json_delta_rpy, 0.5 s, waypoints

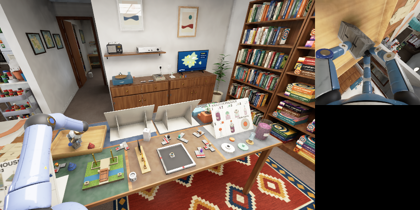R 746 117 120, 57 51 -64, 47 44 76, 36, tips 0 -51 147, 14 6 149, -11 4 148. Base. Camera -205 -280 801, 84 -26 -47, -30 -95 -2

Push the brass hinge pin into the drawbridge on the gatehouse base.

{"arm": {"position": {"x": -0.1, "y": 0.0, "z": 47.8}, "grip": 0.15, "thumb": {"thumb_x": 0.0, "thumb_y": -0.2, "thumb_z": 0.0}, "index": {"index_x": -6.2, "index_y": -1.6, "index_z": -2.2}, "middle": {"middle_x": 7.0, "middle_y": 0.0, "middle_z": -2.0}}}
